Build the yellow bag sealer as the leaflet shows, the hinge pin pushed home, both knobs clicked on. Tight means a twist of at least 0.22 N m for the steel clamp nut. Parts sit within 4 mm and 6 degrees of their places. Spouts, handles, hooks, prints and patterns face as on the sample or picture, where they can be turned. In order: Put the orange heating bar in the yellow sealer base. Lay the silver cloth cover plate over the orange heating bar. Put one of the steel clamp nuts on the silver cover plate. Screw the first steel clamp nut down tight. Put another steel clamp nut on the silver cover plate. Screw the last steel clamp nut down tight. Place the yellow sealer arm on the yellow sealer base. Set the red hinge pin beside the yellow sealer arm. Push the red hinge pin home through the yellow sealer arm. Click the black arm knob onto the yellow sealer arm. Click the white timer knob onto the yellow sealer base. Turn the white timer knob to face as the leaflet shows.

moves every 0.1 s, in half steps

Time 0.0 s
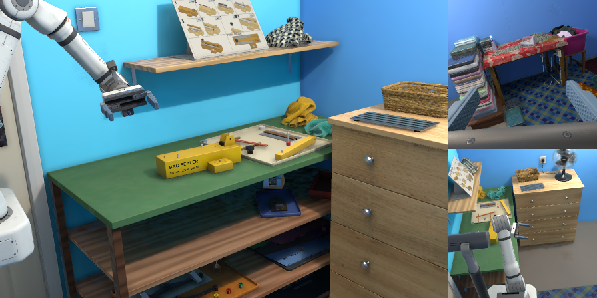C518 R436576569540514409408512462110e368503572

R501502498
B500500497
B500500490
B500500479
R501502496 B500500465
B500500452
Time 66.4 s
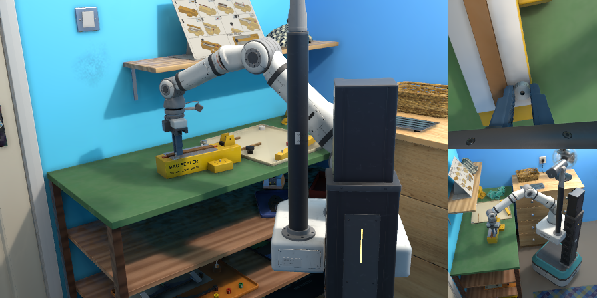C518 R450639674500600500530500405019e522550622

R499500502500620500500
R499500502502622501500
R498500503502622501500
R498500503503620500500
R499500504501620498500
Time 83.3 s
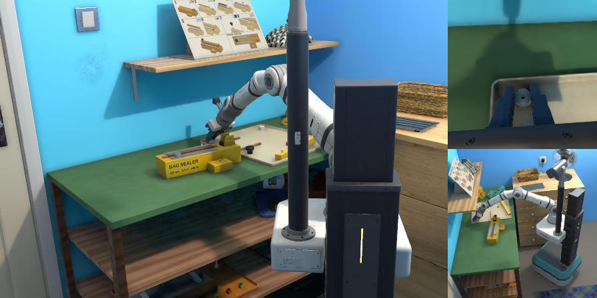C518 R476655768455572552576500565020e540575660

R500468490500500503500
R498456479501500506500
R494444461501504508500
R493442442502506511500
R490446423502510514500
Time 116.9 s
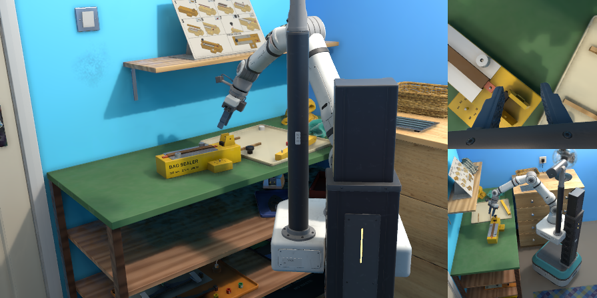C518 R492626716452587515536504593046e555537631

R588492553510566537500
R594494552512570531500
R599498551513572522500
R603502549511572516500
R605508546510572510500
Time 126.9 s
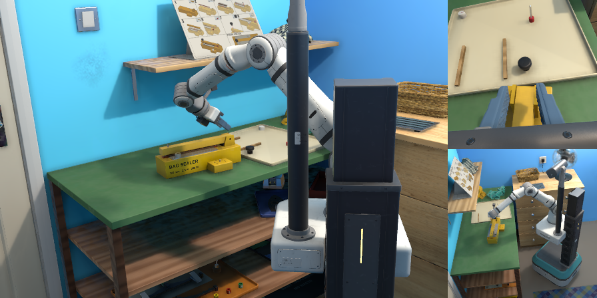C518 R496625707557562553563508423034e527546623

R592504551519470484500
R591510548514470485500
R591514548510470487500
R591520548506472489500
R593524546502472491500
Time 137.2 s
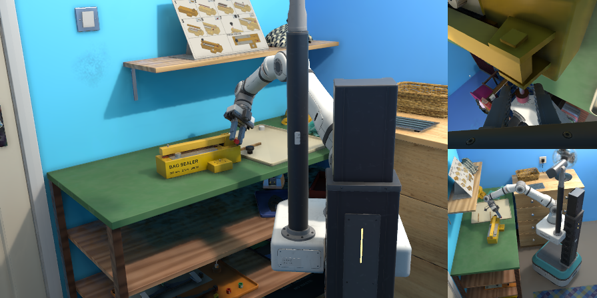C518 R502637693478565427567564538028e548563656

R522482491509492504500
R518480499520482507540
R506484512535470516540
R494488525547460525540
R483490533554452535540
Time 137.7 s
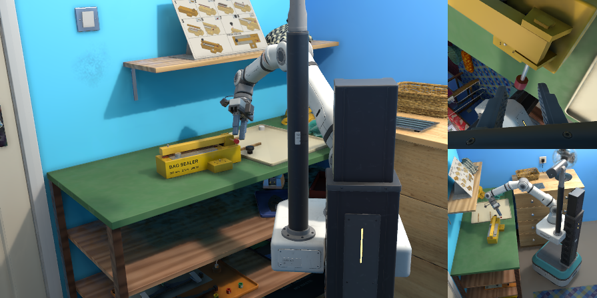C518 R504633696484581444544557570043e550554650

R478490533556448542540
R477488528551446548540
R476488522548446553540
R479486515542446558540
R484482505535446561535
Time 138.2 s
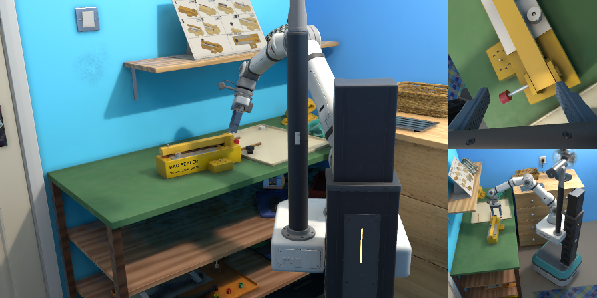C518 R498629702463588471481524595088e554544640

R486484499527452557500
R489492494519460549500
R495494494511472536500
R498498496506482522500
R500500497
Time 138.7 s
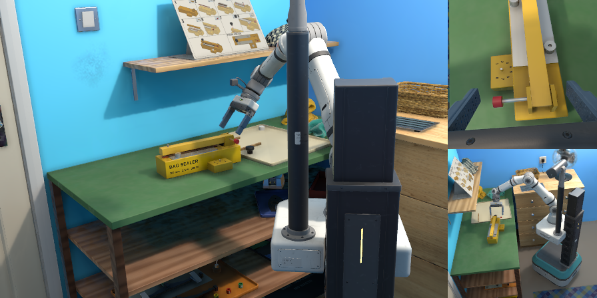C518 R497628701444577469452500587110e559542640

hold
hold
hold
R493500500499500502460
R483500500499500502460
R473502500500500500460
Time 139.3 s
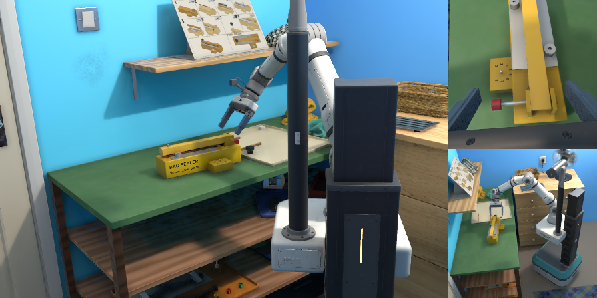C518 R495628701443576469451500587103e558543640

R464504501501500498460
R460508500500500500460
R460512500500500500460
R469518502500500500460
R479522502
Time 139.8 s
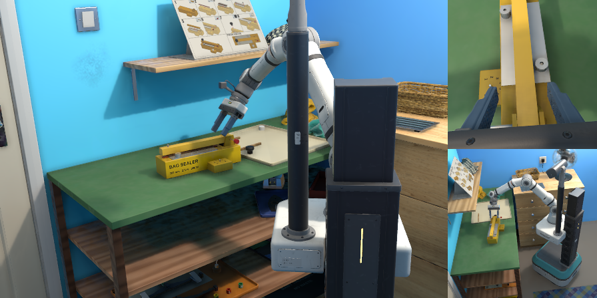C518 R485631701444577469451500587058e553546642

R490522500
R498518499
hold
R500504500
hold
R500500500500500500464
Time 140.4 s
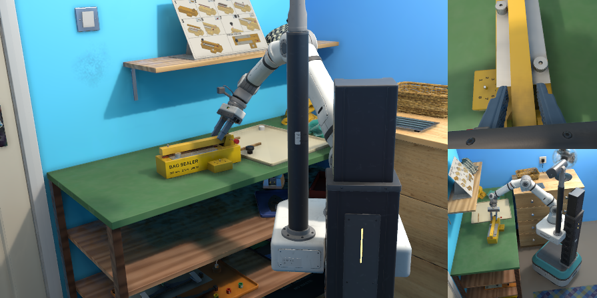C518 R484635701444577469451500587036e552547644

hold
hold
hold
hold
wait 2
R497500498
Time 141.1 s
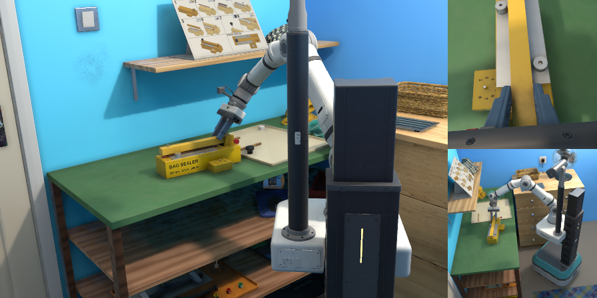C518 R484635701444577469451500587027e552548644

hold
R497500498
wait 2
R500500500500500500540
R500500500500500500540
R500500500500500500540
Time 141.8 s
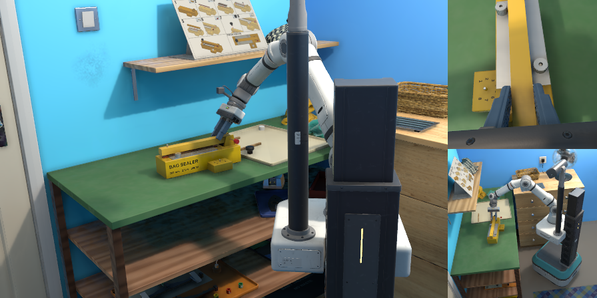C518 R483635701444577469451500587032e551548643

R500500500500500500540
R500498500500500500540
R500498500500500500540
R500500500500500500540
R500500500500500500540
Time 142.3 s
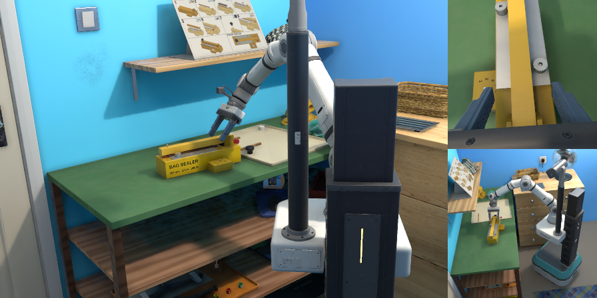C518 R483635701444577469451500587077e551548643

R500500500500500500537
hold
hold
hold
hold
hold
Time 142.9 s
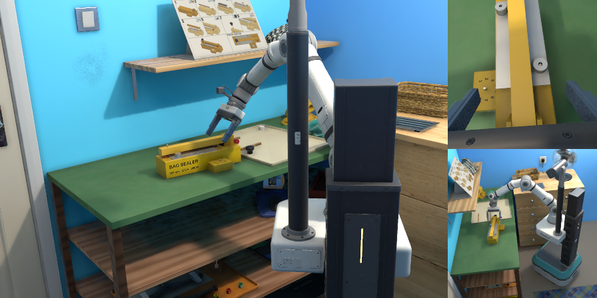C518 R483635701444577469451500587110e551548644

R501500496
R506500489
R514498485
R522500484
R528502489
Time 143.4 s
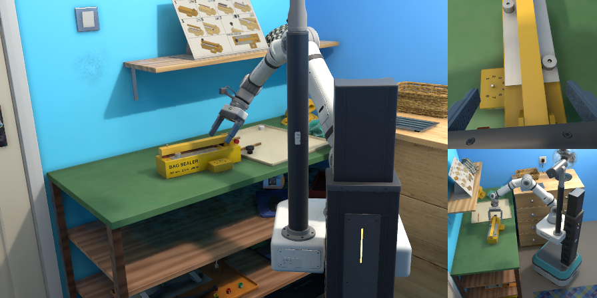C518 R487635698444576469451500587110e553545642

R534504498
R536504509
R534504515
R528504516
R520504513
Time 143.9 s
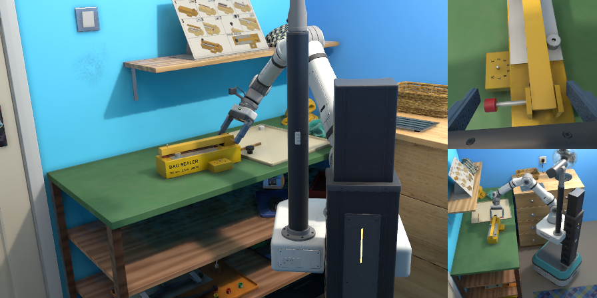C518 R495636701444576469451500587110e557545643

R512502507
hold
hold
hold
R502500501
R502500501500498500500
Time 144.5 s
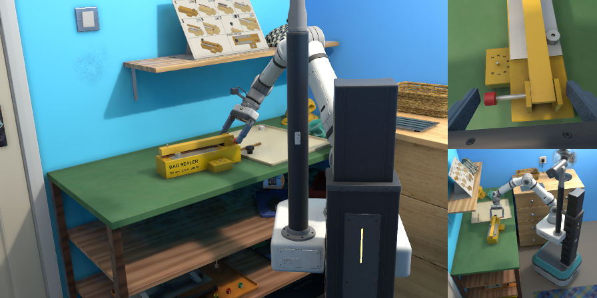C518 R496636701444577469451500587110e557545643

R502508501
R500514500500500500481
R498512503500500500500
R495504506500500500473
R494500508
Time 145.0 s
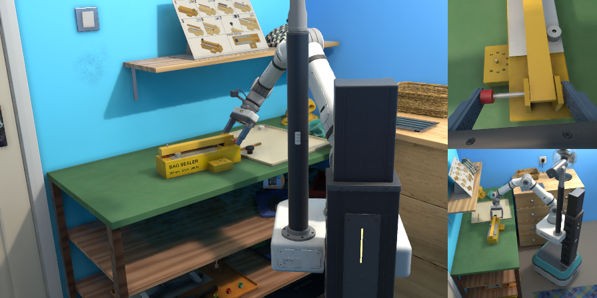C518 R496639702444576468450501587095e557547645

R493498512502500501478
R494496511
R497496508500500500485
R497496508
R499496504500500500460
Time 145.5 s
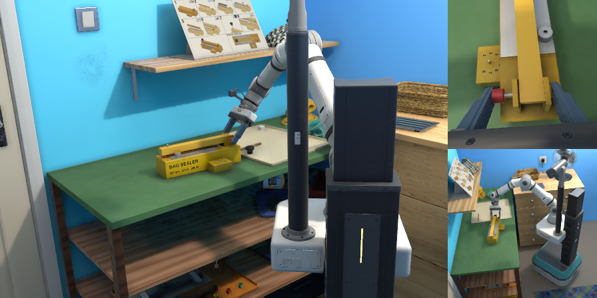C518 R494639705444577468451500587066e556548646

R498496506500500500460
R500496503500500500460
R501496498500500500460
R501496498500500500460
R501496498500500500460
hold
hold
hold
R501498498
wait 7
R500498500500500500511
hold
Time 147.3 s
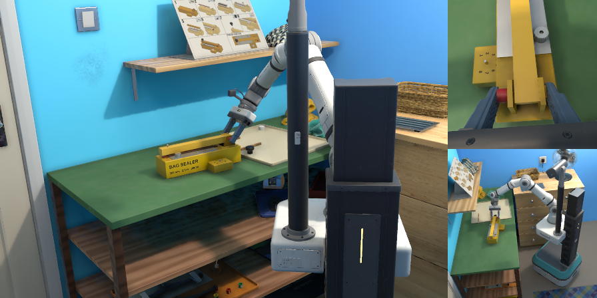C518 R494639706444577468451500587057e556549647

hold
hold
hold
hold
R501490498
R503478500500502500500
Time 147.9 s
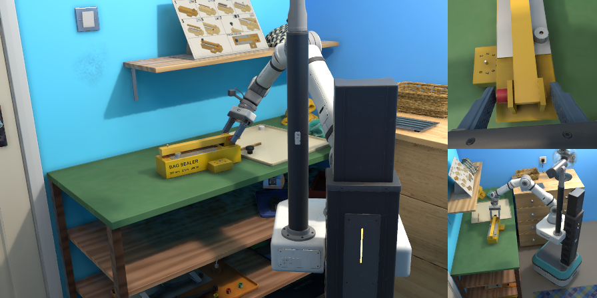C518 R494638706444577468451500587068e556549647

R510462507502510501500
R519454519503524502482
R534462535502544504500
R546480549502562504500
R558510560500574503500
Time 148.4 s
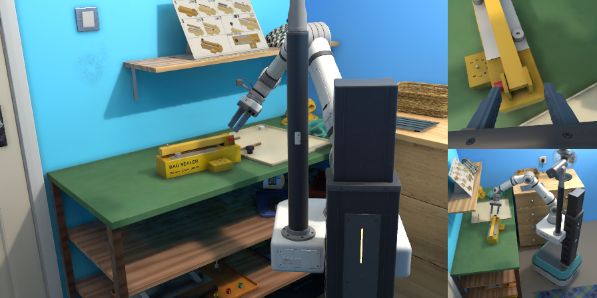C518 R501629713436576488479498598050e563541640

R562534561499576502500
R556554552497566500500
R544562538496550499500
R526550522497530498500
R512532511498514499500
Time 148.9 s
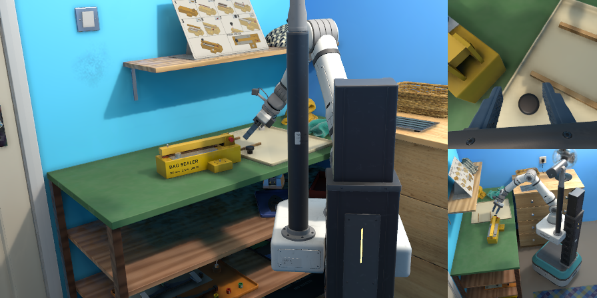C518 R514640724437575519529500596050e567540640

R503514502
hold
hold
hold
hold
R500506503
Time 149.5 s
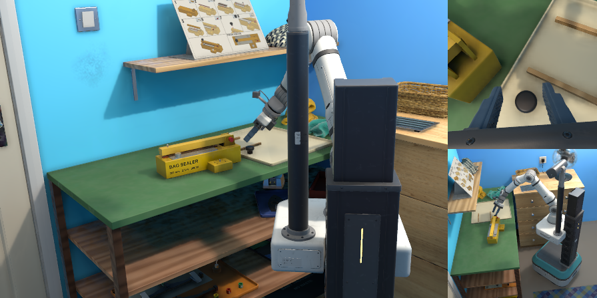C518 R514643725438576521532500595050e567541641

R500512503
R502520504
R502522501
R502524501
R500526500500502500490
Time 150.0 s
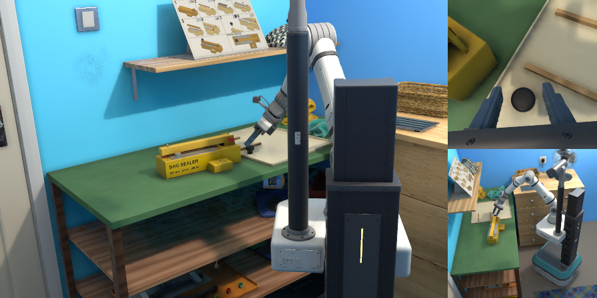C518 R515649725438576521532500595050e567543643

R500526500
R500522500
R500512500
hold
hold
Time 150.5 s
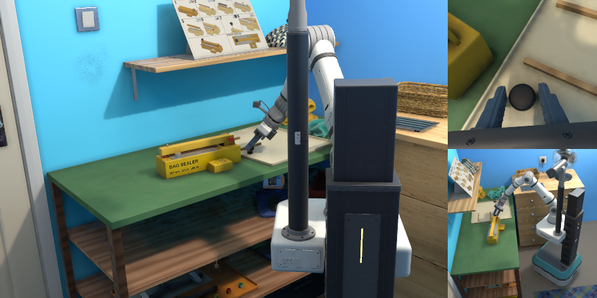C518 R515653725438576521533500594040e566545646

R500498500500500500460
hold
hold
hold
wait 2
R500490500
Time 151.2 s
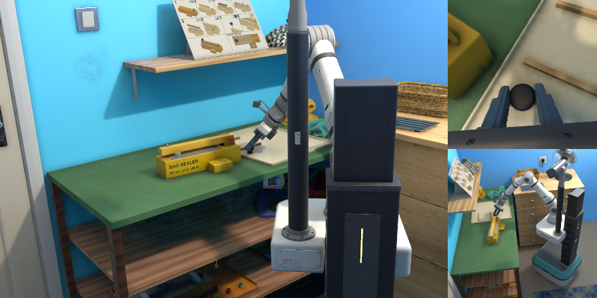C518 R515653725438576521533500594031e566545645

R500480497
R498462486501498498500
R494448468500496500500
R489438444500494500500
R483436423500492500500
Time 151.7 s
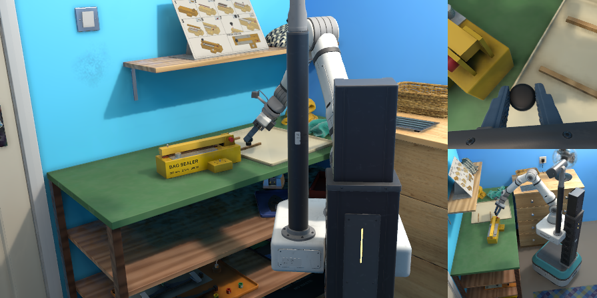C518 R513640717438576520530500595031e567538637

R475440409500492500500
R466446405500490500500
R459452410498490499500
R453456418498490499500
R448462426499490502500
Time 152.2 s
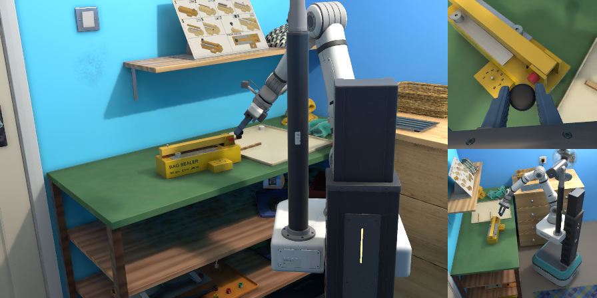C518 R502627694437576515522500597031e567527617

R442466434499488502500
R434470441500488500500
R428472449500490500500
R422476457500490500500
R418482467499490502500
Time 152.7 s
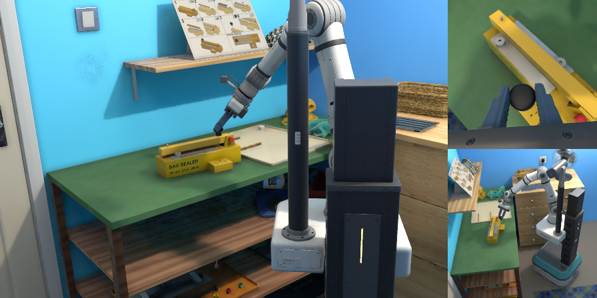C518 R483620680436576508513500599031e564525608

R412488475499490502500
R404490481500490500500
R400496488500490500500
R399502495500490500500
R413510503499492502500
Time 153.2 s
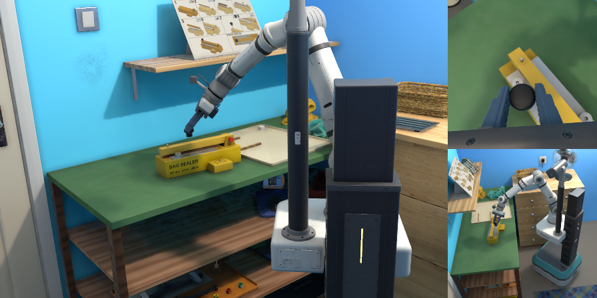C518 R457619677435576502504500600031e552529613

R431516506500494503500
R458518503
R479514502500498500500
R494506501
R500502500500500500500
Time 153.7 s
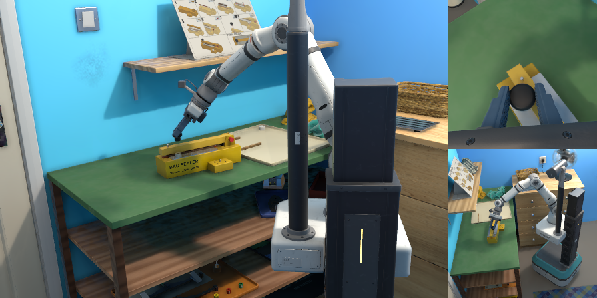C518 R449622678435576501501500600031e545534618

hold
hold
R487502500
R474504501
R467504501
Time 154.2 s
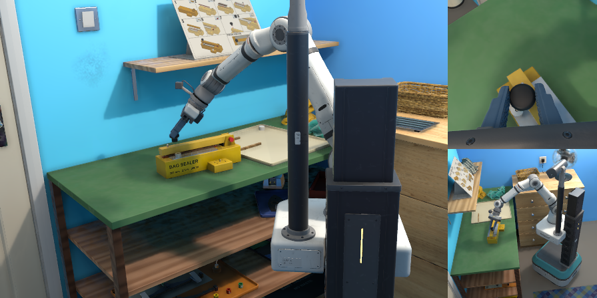C518 R445623678435576501501500600031e543535618

R467502501
R473504500
R480506500
R490510500
R497516500
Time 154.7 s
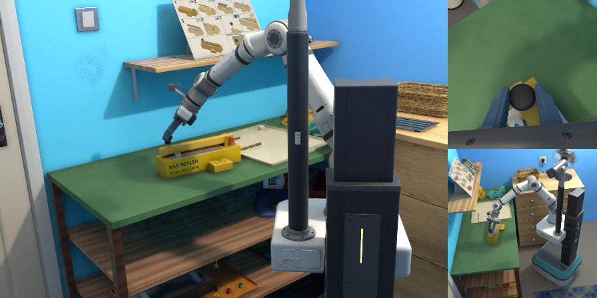C518 R440624678435576501501500600031e539538620

R500518500
R503516500
hold
R500518500
hold
hold
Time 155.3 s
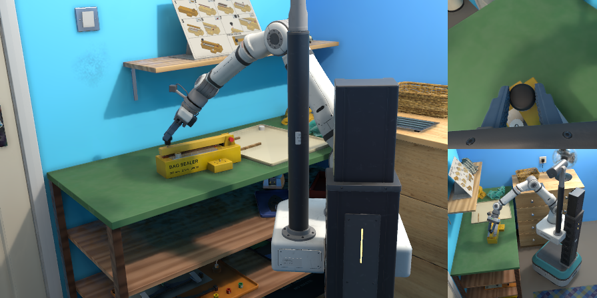C518 R440625678433575501501500600031e539538620

R500508500
R500500500
R498498499
hold
R498502499
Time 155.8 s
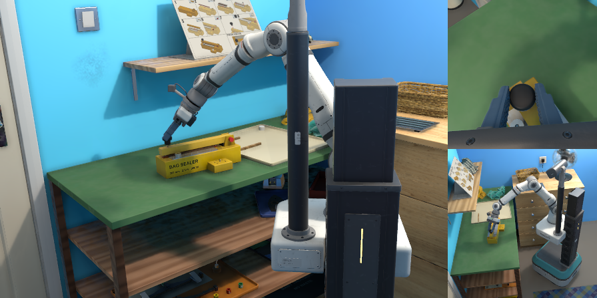C518 R440625678435576501501500600031e539538620

R500506500
R500508500
R500506500
hold
hold
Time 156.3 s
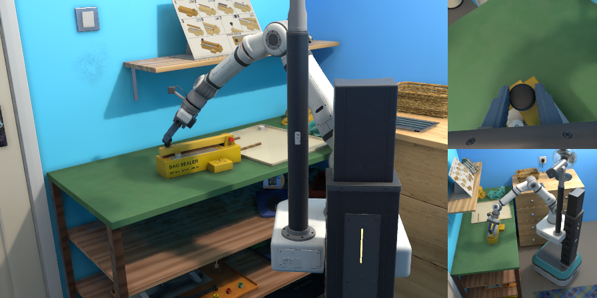C518 R440627678435576501501500600031e538538620

hold
R500502500
R500508500
R500512500
R500512500
R500518500
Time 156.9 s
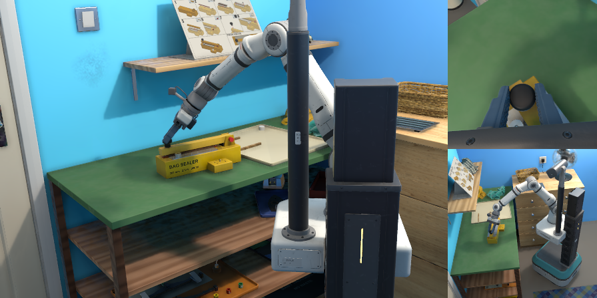C518 R440628678434575501501500600031e538538621

R500522500
R500524500
hold
hold
R500528500
R500530500
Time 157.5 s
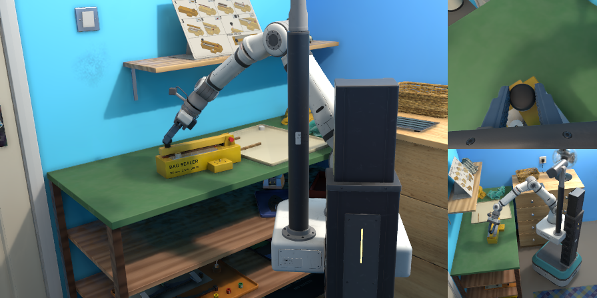C518 R440628678433574501501500600031e538539621

R500532500
hold
hold
R500522500
R500516500
R500508500
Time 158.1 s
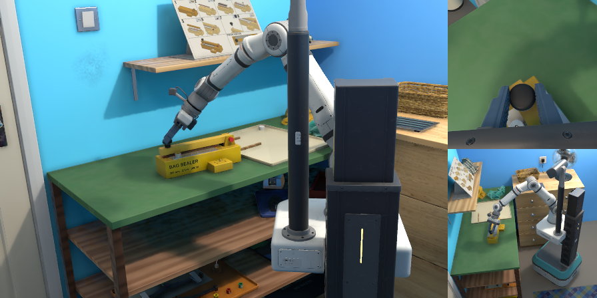C518 R440628678434575501501500600031e538539621

R500502500
hold
R500500500501500498512
hold
hold
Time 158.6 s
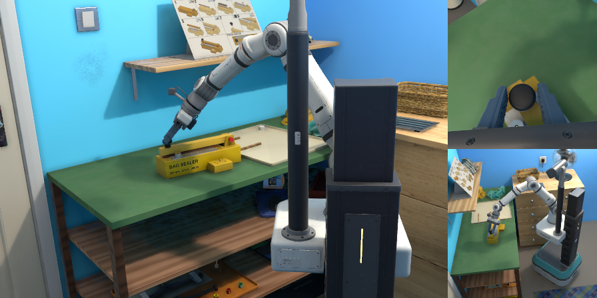C518 R440628678434575501501500600042e538539621

hold
hold
hold
R502492501
R502480501
R506466509500504500500
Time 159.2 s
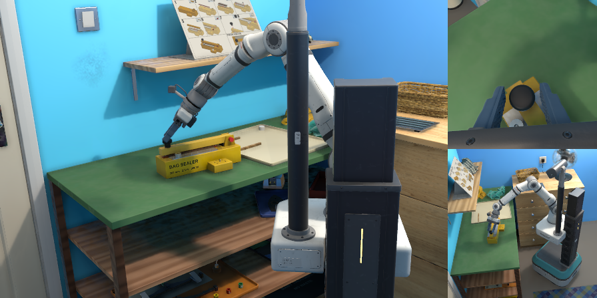C518 R440625678435576501502500600043e538538620

R513460520500508503500
R526468542501516506500
R541482563500524510500
R553498584502532511500
R560510597502536511500
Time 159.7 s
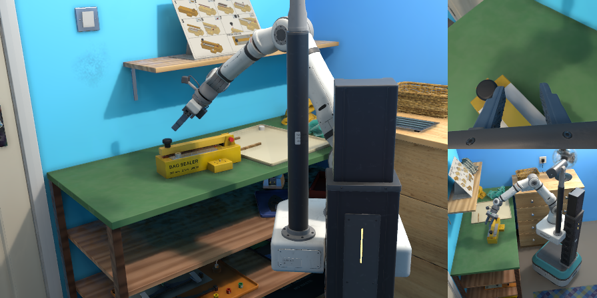C518 R450620694431571516522500598043e544535621

R564518602503538510500
R565520603506538509500
R567520602508540506500
R567518602506540505500
R567518602508540503500
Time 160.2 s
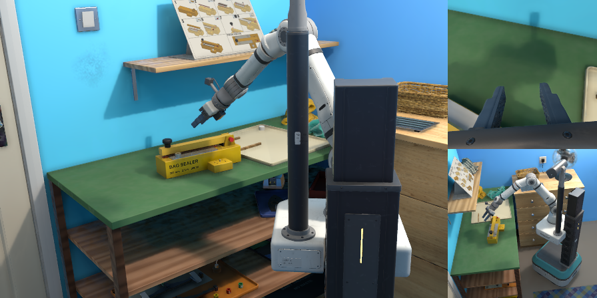C518 R468625721437565543555498584043e549537628

R568518603509538502500
R569518601507538500500
R569518601507538500500
R569518601506538499500
R569518601506538499500
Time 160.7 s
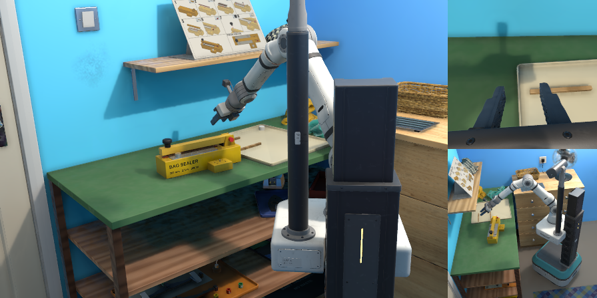C518 R488630747456562565580494560043e550543637

R569518601506538499500
R569518601506538499500
R569516601506538499500
R571514600504538498500
R571514600503536500500
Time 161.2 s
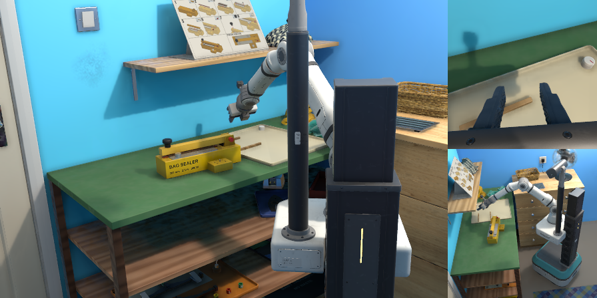C518 R508636773482560578595491529043e550554650

R569516598502534501500
R569516598503534502500
R566516599504534505500
R567518597504532508500
R564520592506528509500
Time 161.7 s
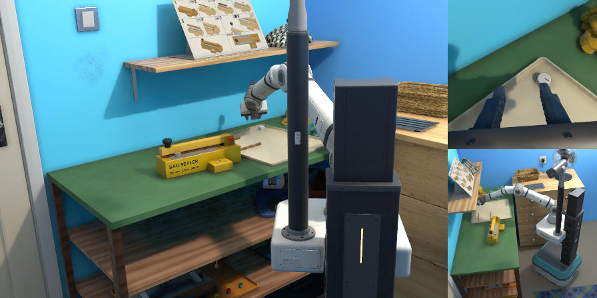C518 R527641798503558581600496499043e552574665

R553522576507524508500
R537524557505518506500
R521522535505510504500
R510516517502504501500
hold
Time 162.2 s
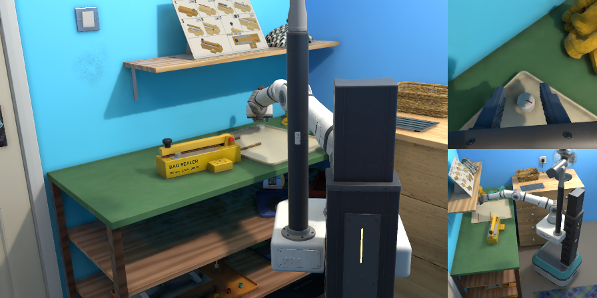C518 R534647808510556582599500488043e553592673

hold
R498500499
hold
R500500500
R502504501
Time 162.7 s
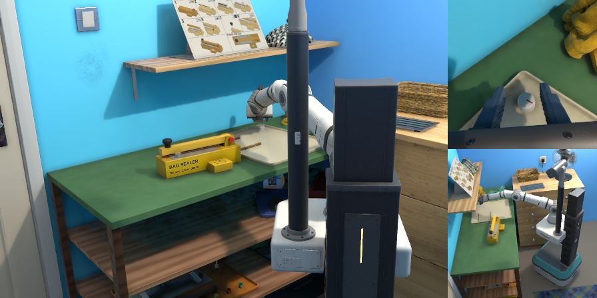C518 R534647808510556582599500488043e553593673

R503512502
R503518502
R503520502502500501490
R502524501
R501530498
